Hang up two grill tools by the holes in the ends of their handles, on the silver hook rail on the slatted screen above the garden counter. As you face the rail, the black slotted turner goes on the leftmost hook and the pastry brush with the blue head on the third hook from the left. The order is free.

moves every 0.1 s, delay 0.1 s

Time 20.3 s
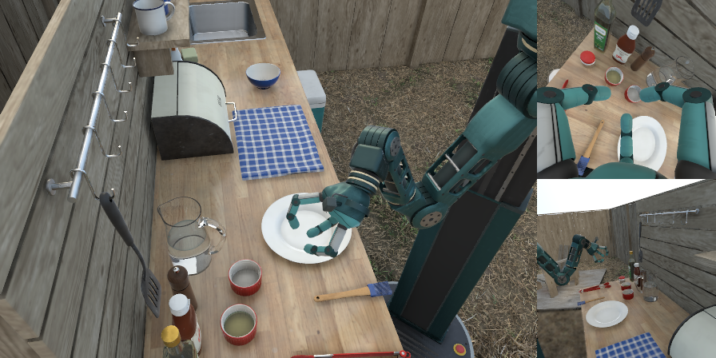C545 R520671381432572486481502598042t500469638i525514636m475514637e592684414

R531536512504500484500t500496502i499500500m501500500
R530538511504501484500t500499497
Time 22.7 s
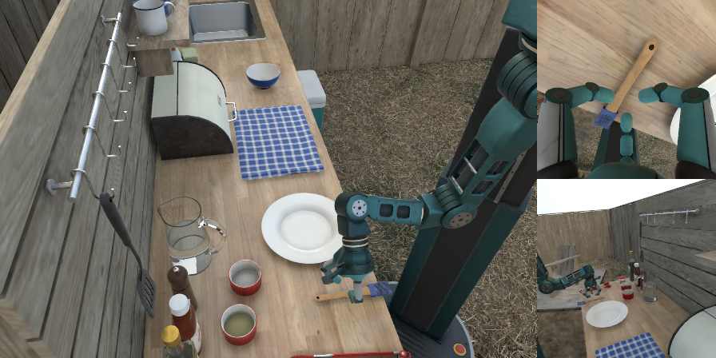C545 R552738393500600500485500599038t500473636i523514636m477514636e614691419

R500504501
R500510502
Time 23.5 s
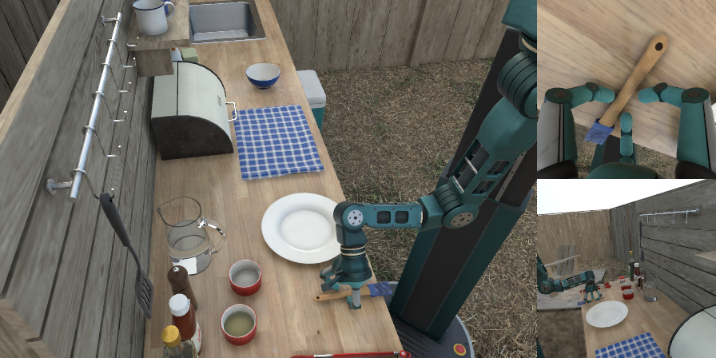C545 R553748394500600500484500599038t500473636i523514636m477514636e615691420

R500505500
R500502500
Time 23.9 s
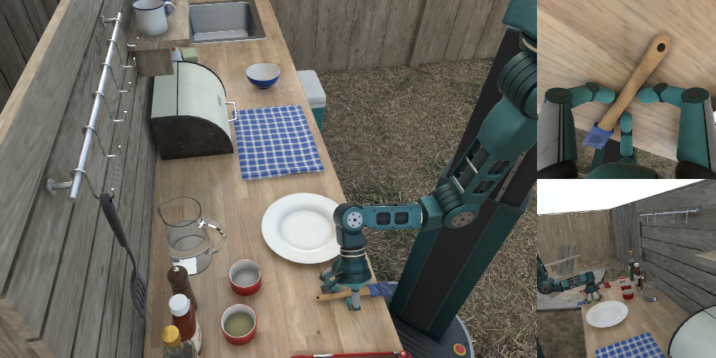C545 R552750394500600500484500599037t500473636i523514636m477514636e615691420

Ri500500501
Rm500500501
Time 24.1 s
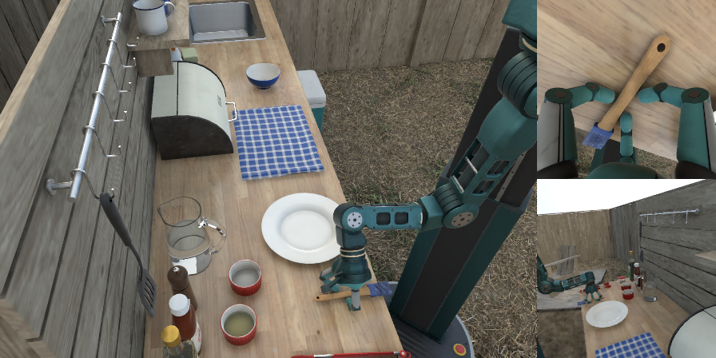C545 R552750394500600500484500599037t500473636i523514636m477514636e615691420

Rt500504501i496498501m504498501
Rt500505500
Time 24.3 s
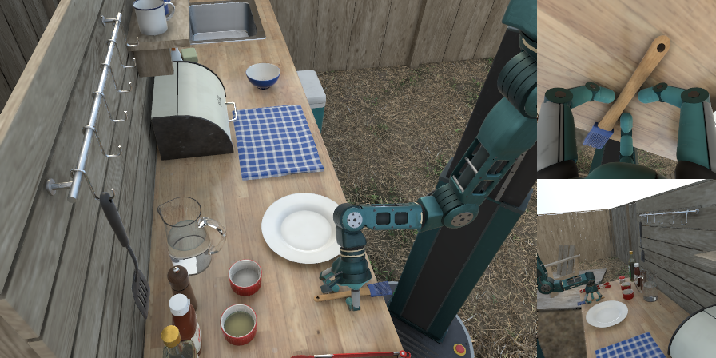C545 R552750394500600500484500599037t500473636i523513636m477514636e615691420

Ri496498500m504498500
Rt500503500i496497500m504498500
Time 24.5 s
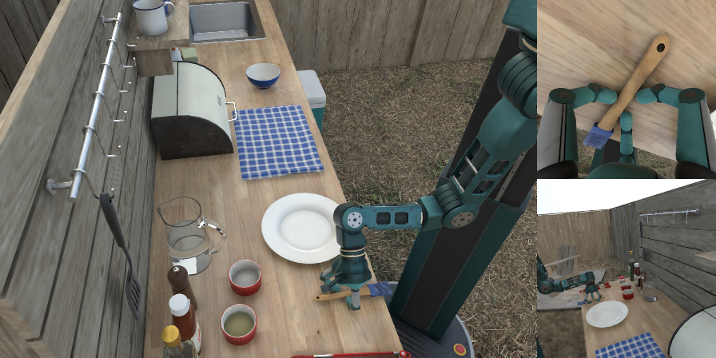C545 R552750394500600500484500599030t500477636i521512636m479512636e615691420

Rt500503500i496498500m504498500
Ri496498500m504498500
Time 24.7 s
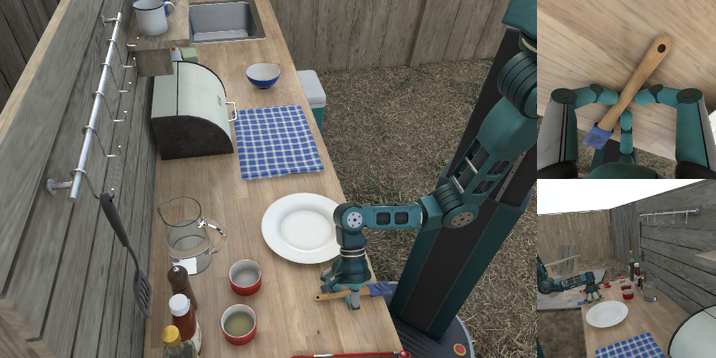C545 R552750394500600500484500599027t500478636i519511636m481511636e615691420

Rt500498500i496498500m504498500
Ri496498500m504498500
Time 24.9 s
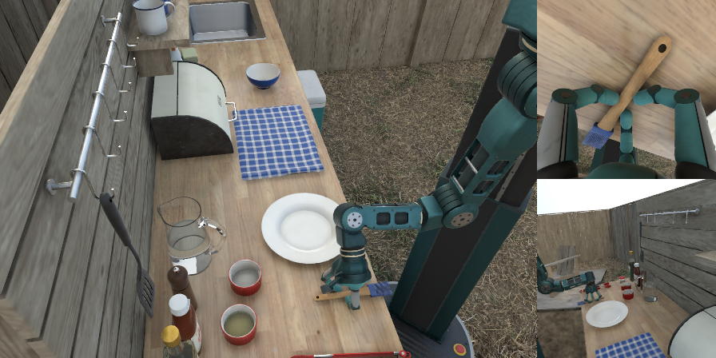C545 R552750394500600500484500599024t500479636i517510636m482510636e615691420

Ri496498500m504498500
Ri496498500m504498500
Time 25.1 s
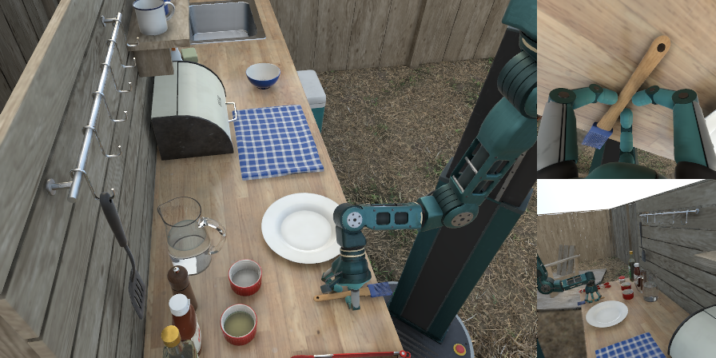C545 R552750394500600500484500599022t500477636i515509636m485509636e615691420

Ri496498500m504498500
Ri496498500m504498500
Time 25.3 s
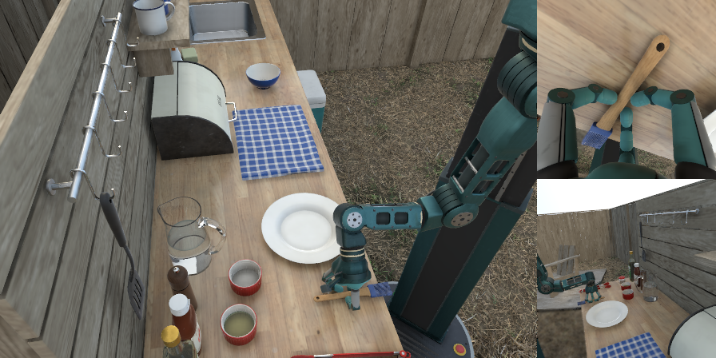C545 R552750394500600500484500599020t500476636i513507636m486508636e615691420

Ri496498500m504498500
Ri496498500m504498500
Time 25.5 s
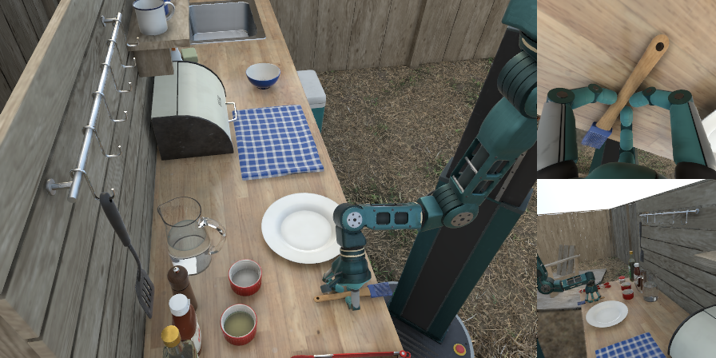C545 R552750394500600500484500599017t500476636i511507636m488507636e615691420

Ri496498500m504498500
Ri496498500m504498500
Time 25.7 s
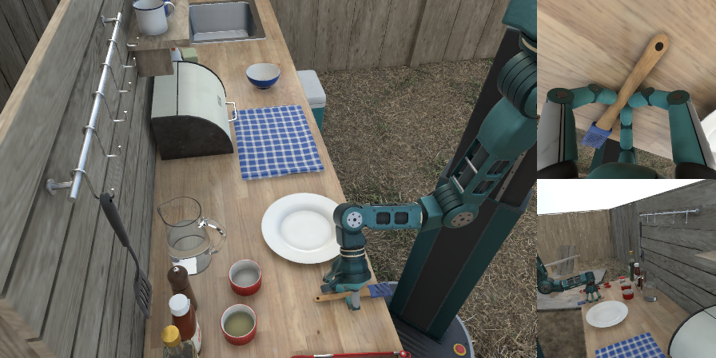C545 R552750394500600500484500599015t500476636i510506636m489506636e615691420

Ri496497500m504498500
Ri495497500m504497500
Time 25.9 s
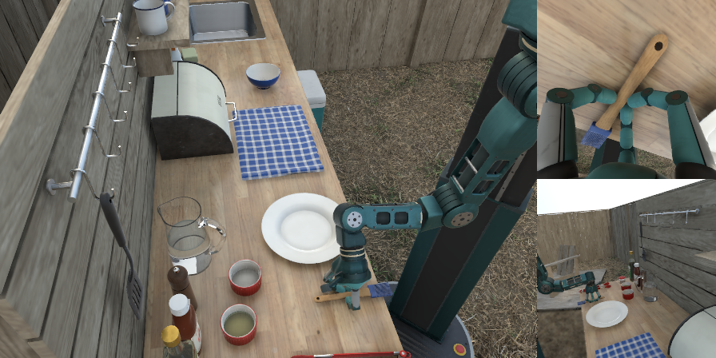C545 R552750394500600500484500599014t500475636i509505637m490506637e615691420

Rm505497500
hold
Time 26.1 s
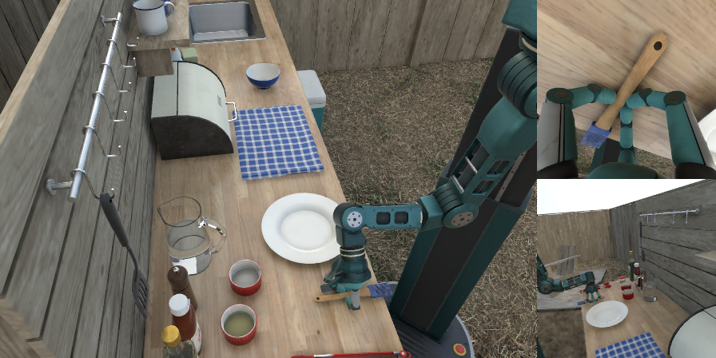C545 R552749394499600500484500599012t500475637i508504637m492505637e615691420

Rt500506498i497498497m503498497
Rt500509497i493496494m506497494
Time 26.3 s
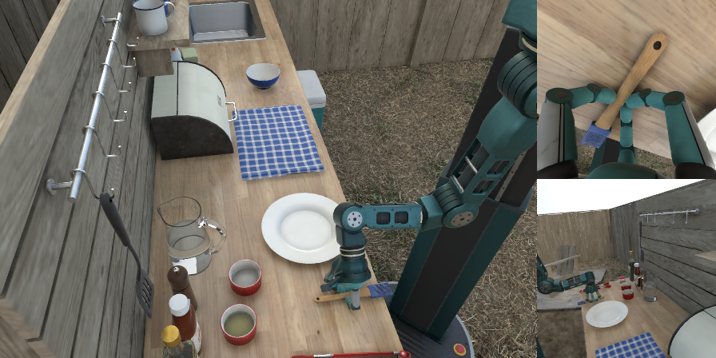C545 R552749394499600500484500599011t500475637i507504638m492504637e615691420

Rt500510495i491495492m508495492
Rt500509496
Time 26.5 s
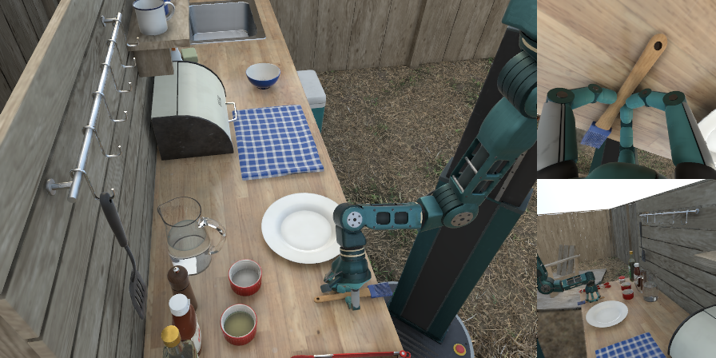C545 R552750394500600500484500599010t500476637i507504637m492504636e615691420

hold
hold
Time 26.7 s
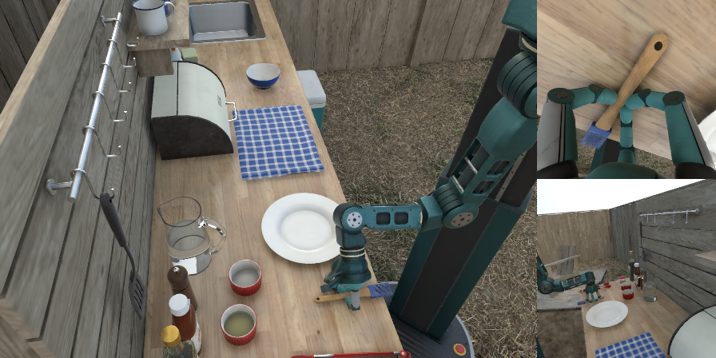C545 R552750394500600500484500599009t500476636i507504636m493504636e615691420

hold
R501495500
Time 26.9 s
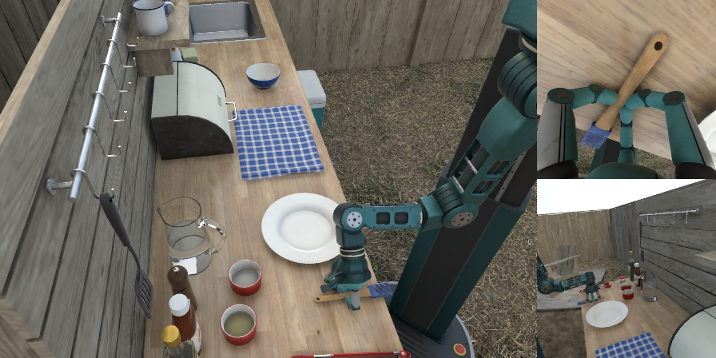C545 R552750394500600499484500599009t500476636i507504636m493504635e615691420

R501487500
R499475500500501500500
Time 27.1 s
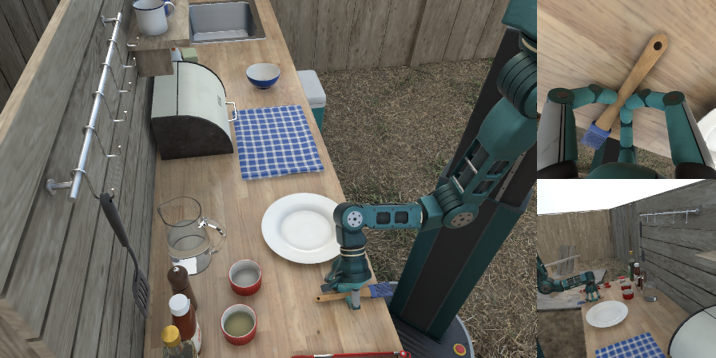C545 R553748394500600500484500599009t500476637i506504636m493504635e615691420

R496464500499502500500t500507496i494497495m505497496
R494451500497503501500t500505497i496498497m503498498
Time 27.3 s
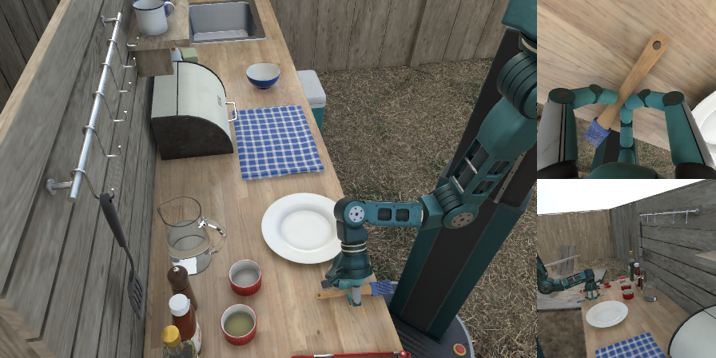C545 R552743394500600499485500599008t500477637i506503636m493504635e615691420

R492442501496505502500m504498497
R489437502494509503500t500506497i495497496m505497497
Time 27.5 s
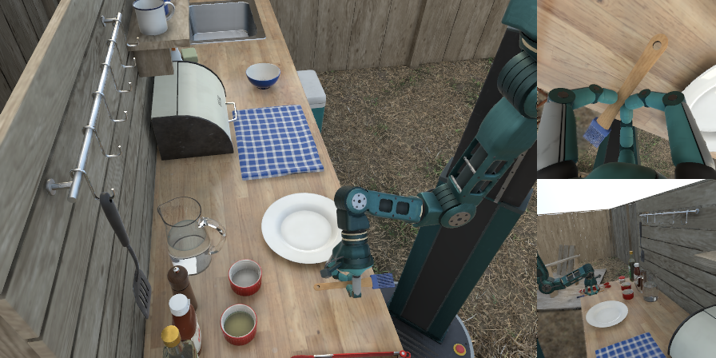C545 R551732394498600497488503599008t500477637i506503636m493504635e614691420

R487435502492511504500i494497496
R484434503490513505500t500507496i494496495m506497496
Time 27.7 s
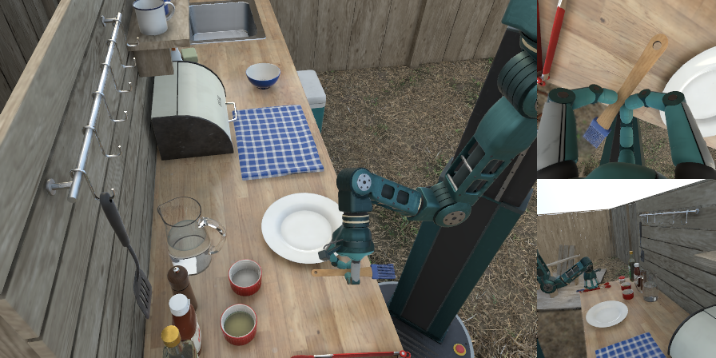C545 R548719394495600493495507600008t500477637i506503636m493504635e611690420

R481434503490513505500t500508496i493496495m507496495
R477436504490513505500t500508495i492496494
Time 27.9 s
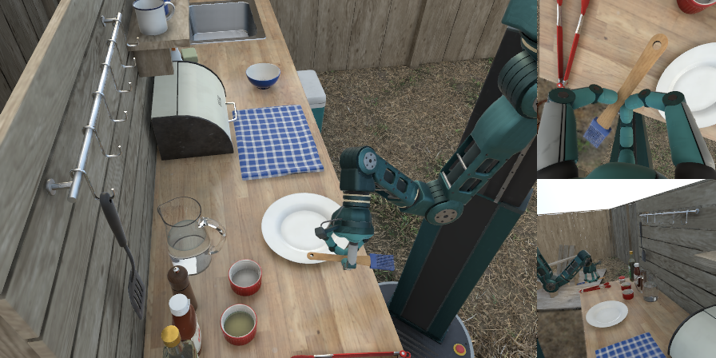C545 R545705395490599486503514599008t500477637i506503636m493504635e606689421

R475437504490513505500
R472439505491512504500
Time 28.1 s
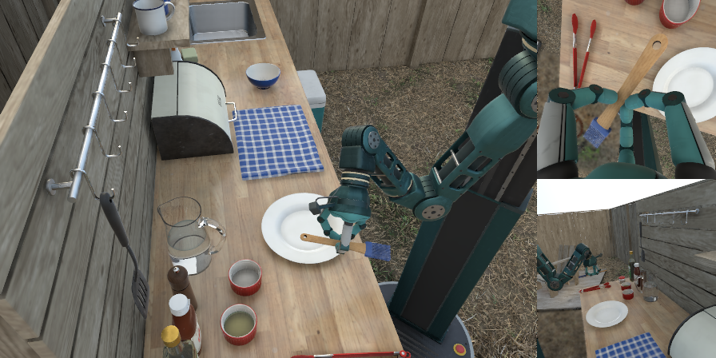C545 R540691396485597481512521597008t500477637i506503636m493504635e599687422

R470439506493511503500
R468440506494510502500
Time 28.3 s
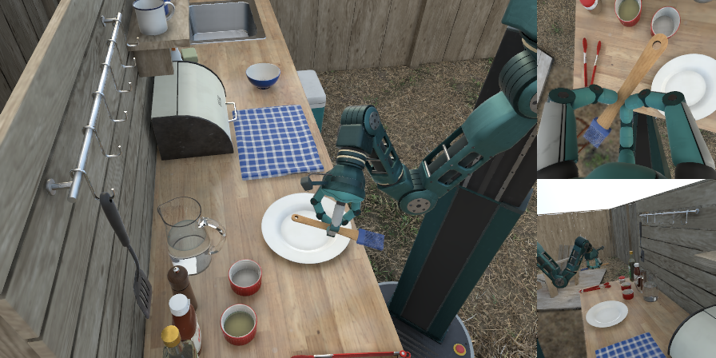C545 R534679397480595476519528594008t500477637i506503636m493504635e590683424

R467441505495509502500
R464443505496509501500
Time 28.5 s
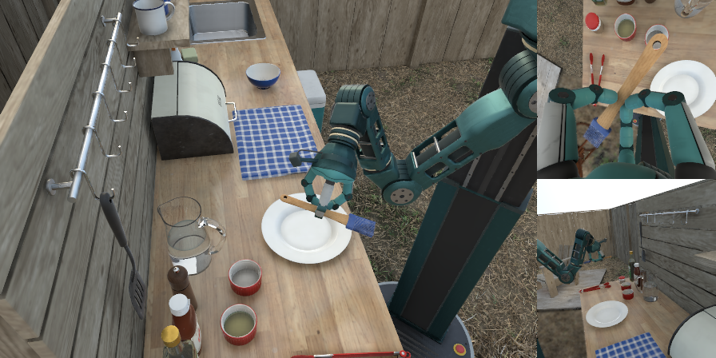C545 R527666398477594474525532592008t500477637i506503636m493504635e580677426

R461444505496509501500
R459446505497509500500
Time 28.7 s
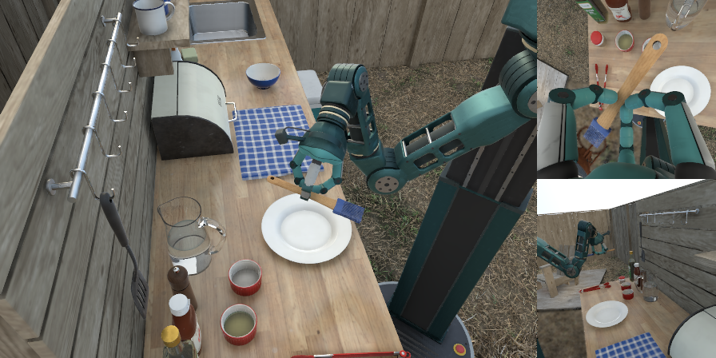C545 R520654399475593473531534589008t500477637i506503636m493504635e570669427

R457448504497509500500
R453451503497509500500
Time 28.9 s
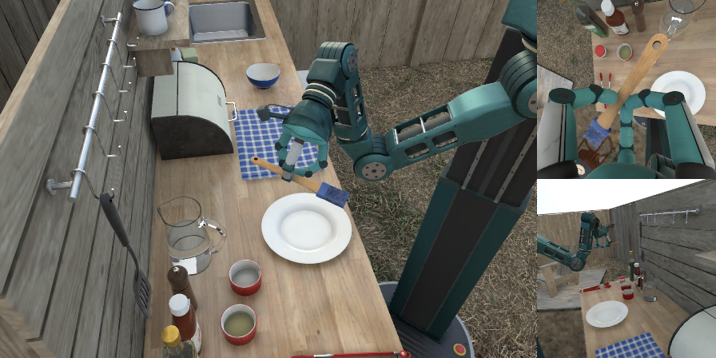C545 R511643401473592473536536586008t500477637i506503636m493504635e561659429

R450454502497509500500
R446458501498509500500
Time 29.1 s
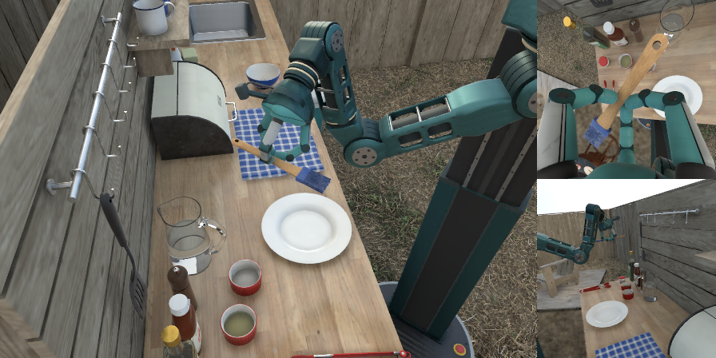C545 R501633401472592472542538583008t500477637i506503636m493504635e555649429

R444463500498509501500
R441468499498508502500
